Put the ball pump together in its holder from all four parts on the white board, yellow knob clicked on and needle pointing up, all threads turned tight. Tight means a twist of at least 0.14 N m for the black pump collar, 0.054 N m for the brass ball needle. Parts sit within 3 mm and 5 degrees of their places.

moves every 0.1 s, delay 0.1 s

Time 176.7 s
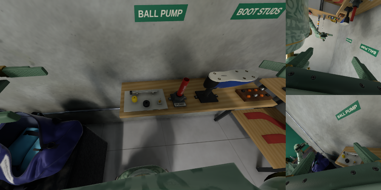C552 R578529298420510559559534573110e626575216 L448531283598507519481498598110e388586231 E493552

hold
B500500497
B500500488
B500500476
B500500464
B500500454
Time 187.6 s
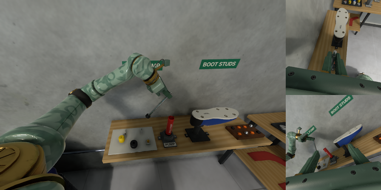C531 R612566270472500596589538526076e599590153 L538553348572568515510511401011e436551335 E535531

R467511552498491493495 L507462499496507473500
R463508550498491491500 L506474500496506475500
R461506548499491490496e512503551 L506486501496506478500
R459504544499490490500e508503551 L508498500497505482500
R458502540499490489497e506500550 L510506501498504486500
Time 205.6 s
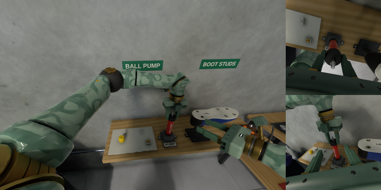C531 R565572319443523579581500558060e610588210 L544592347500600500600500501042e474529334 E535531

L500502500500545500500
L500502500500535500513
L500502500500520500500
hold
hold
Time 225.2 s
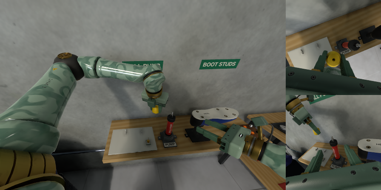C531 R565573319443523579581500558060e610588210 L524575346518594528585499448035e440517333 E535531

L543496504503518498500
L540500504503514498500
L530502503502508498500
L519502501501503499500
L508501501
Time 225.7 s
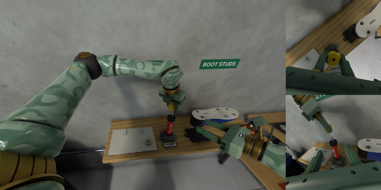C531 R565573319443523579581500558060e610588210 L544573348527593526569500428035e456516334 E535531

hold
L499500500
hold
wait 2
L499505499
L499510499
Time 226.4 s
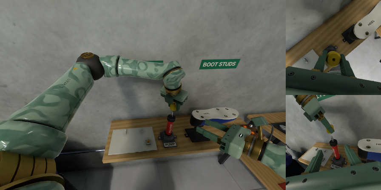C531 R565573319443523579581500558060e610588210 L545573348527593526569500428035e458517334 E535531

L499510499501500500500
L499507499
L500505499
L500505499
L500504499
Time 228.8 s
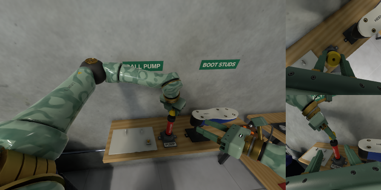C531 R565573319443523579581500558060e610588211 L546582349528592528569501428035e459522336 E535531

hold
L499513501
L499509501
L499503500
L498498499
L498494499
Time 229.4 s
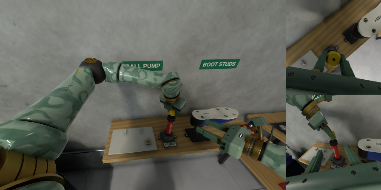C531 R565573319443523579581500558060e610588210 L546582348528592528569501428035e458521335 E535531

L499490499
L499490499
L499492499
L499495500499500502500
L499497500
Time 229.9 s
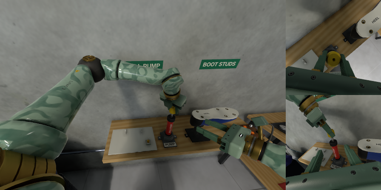C531 R565573319443523579581500558060e610588210 L545578348528592527569501428035e458519335 E535531

hold
L499499499
L499500499
L499506499
L499512499
L499512499
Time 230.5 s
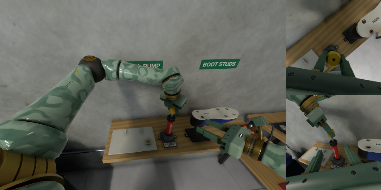C531 R565573319443523579581500558060e610588210 L545580348527593527569501428035e459519335 E535531

L499508500500500500521
L499504499
hold
L500500500
L500499500
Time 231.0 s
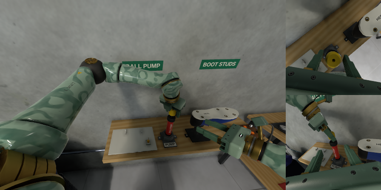C531 R565573319443523579581500558060e610588210 L545583348527593527569501428056e459521335 E535531

L500493500
L499486499
L497478498
L493474497499497500500
L485478496496487497500
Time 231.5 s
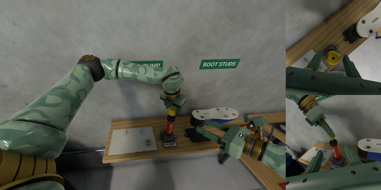C531 R565573319443523579581500558060e610588210 L544576348527593527570501428056e458519334 E535531

L477487493492475494500
L472496492488463492500
L472500492485454491500
L477503493484449490500
L481505493485448491500
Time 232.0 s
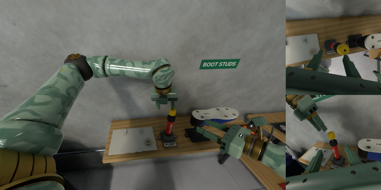C531 R565573319443523579581500558060e610588210 L532572344524594524596480482056e448518334 E535531

L483507494485447491500
L485508495486447492496
L487510495486447492500
L489511496487446493495
L490513497488446493500
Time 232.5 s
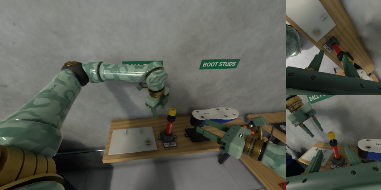C531 R565573319443523579581500558060e610588210 L524576342519597519563474573049e442524335 E535531

L491515497488446494497
L493517497489446494500
L495518497490445495500
L495519497490445496500
L496520498490445496495
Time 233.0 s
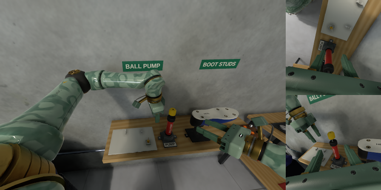C531 R565573319443523579581500558060e610588210 L521585340513598514469491595046e441532336 E535531

L496520498491445497500
R499500500 L496519498492445497497
R496501504501500501500 L495519498493445498500
R491502509502500502500 L495520498494445499500
R484504519504500503500 L496520498494445499500
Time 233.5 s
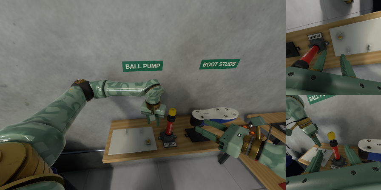C531 R564573320443521579581500558060e609588211 L518596340508599508403506524038e441542337 E535531

R478506527506500504500 L496520498494445499496e501516499
R472507533507500504500 L495520498495444500500
R469508536507500505500 L494519497495444501500
R470507535507501504500 L494519497496446502500
R473507532505501503500 L494520497497451502500
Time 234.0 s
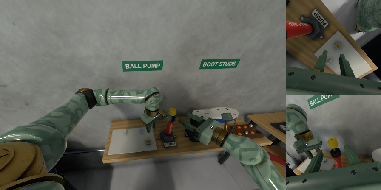C531 R551576336442508581581500559060e598594223 L516606339503600502428504430034e442552336 E535531

R478506526503501502500 L494521497498463502500
R484504521 L494521497499477501500
R489503515 L494518498500489500500
R491502511500500500500 L495514498
R495501506 L497508499500500500500
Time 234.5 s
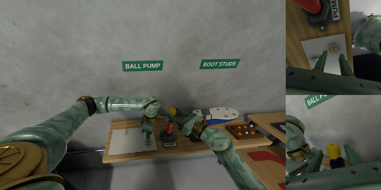C531 R542579348442504581582500558060e586594234 L513617338500600500470500405034e441560334 E535531

hold
hold
hold
L500506499
R500499500 L501513499
R501499500 L501520498
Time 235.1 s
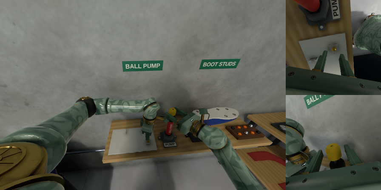C531 R541579349442504581581500558060e585594235 L513619337500600500469500405034e440562333 E535531

L500524498
L500521499
L500515499
L500507500
hold
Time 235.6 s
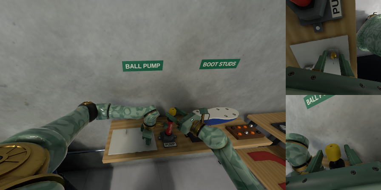C531 R541579349442504581582500558060e585594235 L513629337500600500469500405034e441567332 E535531

hold
R500499500500500500460 L499499499500500500466
R500499500500500500460
R499499499500500500460
R499500499500500500490
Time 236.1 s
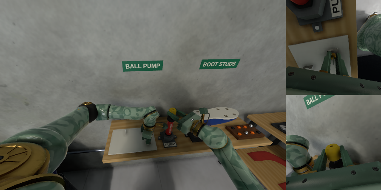C531 R541579350442504581582500558035e585594235 L513630337500600500469500405013e441567331 E535531

R500500499500500500490
R500499500500500500490
hold
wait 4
L500494500
L501487500
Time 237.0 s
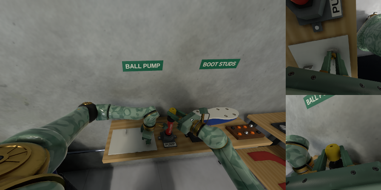C531 R541579350442504581582500558035e585594235 L513630337500600500469500405013e441567331 E535531

L501477500
L502468500500498500500
L504459501500493500500
L507452501500488500500
R500500499 L510443502500482500500
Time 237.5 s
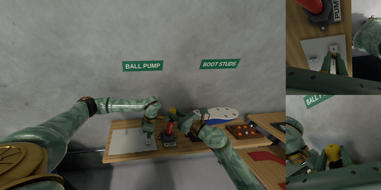C531 R541579350442504581582500558035e585594235 L514614338500600500476500403013e441561333 E535531

L512437503500477501500
L513434504500475501500
L513436504499475500500
L517441504499475500500
L523449506500475500500
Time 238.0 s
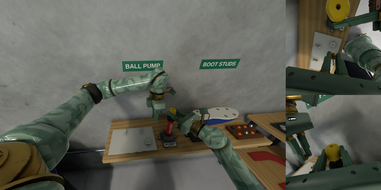C531 R541579350442504582582500558035e585594235 L520584339500600500513500401013e449546337 E535531

L530465509501476500500
L536480511500479500500
L538493512500483500500
L536499511501488500500
L527502509501493500500
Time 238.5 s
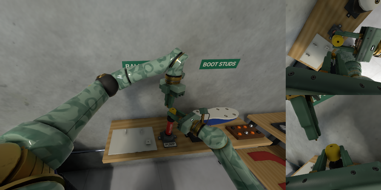C531 R541579350442504582582500558035e585594235 L538568345499600499553499416013e467536336 E535531

L517502506
L508502503
hold
hold
hold
hold
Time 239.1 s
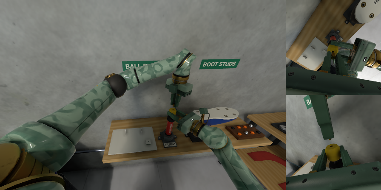C531 R541579349442504581582500558035e585594235 L544568347500600500557500418013e476535334 E535531

L499503500
L498507500
L498507500
L499505500
L500504500
L500504500
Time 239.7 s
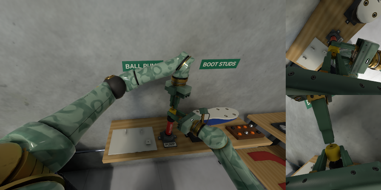C531 R541579349442504581582500558035e585594235 L544571347500600500557500418013e476537334 E535531

L500504499
L500503499
L500503500
L500502500
L499501500
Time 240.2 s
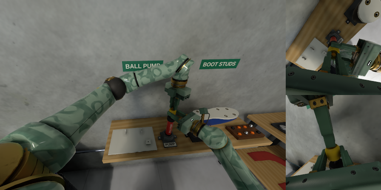C531 R541579350442504582582500558035e585594235 L544574347500600500557500418013e475538334 E535531

hold
hold
L500501500501513500500
L500501500500527499500
L500501500500541499500
L499501500500551499500
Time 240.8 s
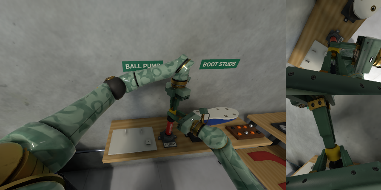C531 R541579350442504582582500558035e585594235 L544574347500600500541500409013e475537334 E535531

L500501500500557499500
L500501500500558500500
L500501500500557500500
L500501500500557499500
L499501500500557499500
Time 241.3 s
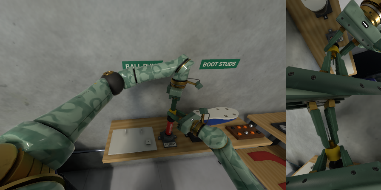C531 R541579350442504582582500558035e585594235 L544574347500600500455500411013e474532334 E535531

L499501500500557499500
L500501500500557499500
L500501500500557500500
L500501500500557499500
L500501500500557499500
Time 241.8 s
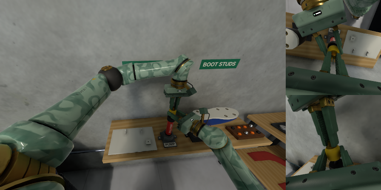C531 R541579350442504582582500558035e585594235 L544574347500600500400500504013e473527334 E535531

L500500501500557499500e500498500
L500500500500557499500
L500500500500557499500
L500500500500557499500
L500500500500557499500
